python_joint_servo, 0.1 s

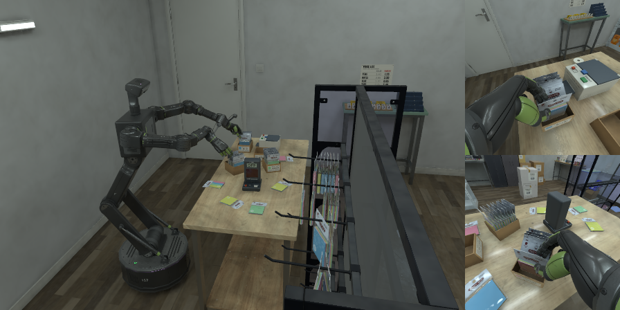R joints 82 -1 -94 74 36 -89 143, 604 72 124, 43 32 -85, 60 -80 0, 19, tips 15 30 124, 23 63 125, 6 64 126, -10 40 66, -21 39 59. L joints 90 48 -104 77 44 -69 135, 660 413 122, 51 -8 -85, -16 -99 0, 19, tips 15 -30 124, 23 -64 125, 6 -64 126, -10 -41 66, -21 -39 60. Torso joints 449. Base. Camera 835 -2119 1091, -9 91 -40, 100 8 -4
right.servo_j([1.439, -0.018, -1.639, 1.295, 0.635, -1.551, 2.503])
right.gripper.move(0.019)
right.move_thumb(0.015, 0.030, 0.124)
right.move_index(0.023, 0.063, 0.125)
right.move_middle(0.006, 0.064, 0.126)
right.move_ring(-0.010, 0.040, 0.066)
right.move_little(-0.021, 0.039, 0.059)
left.servo_j([1.570, 0.837, -1.819, 1.337, 0.769, -1.212, 2.364])
left.gripper.move(0.019)
left.move_thumb(0.015, -0.030, 0.124)
left.move_index(0.023, -0.064, 0.125)
left.move_middle(0.006, -0.064, 0.126)
left.move_ring(-0.010, -0.041, 0.066)
left.move_little(-0.021, -0.039, 0.060)
torso.move(0.449)
base.move(0.000, 0.000, 0.000)

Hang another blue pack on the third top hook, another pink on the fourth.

right.servo_j([1.434, -0.017, -1.641, 1.293, 0.630, -1.547, 2.505])
right.move_index(0.024, 0.064, 0.125)
right.move_little(-0.021, 0.040, 0.059)
left.servo_j([1.564, 0.837, -1.818, 1.333, 0.765, -1.207, 2.366])
left.gripper.move(0.020)
left.move_index(0.024, -0.065, 0.125)
left.move_ring(-0.010, -0.041, 0.065)
left.move_little(-0.021, -0.039, 0.059)
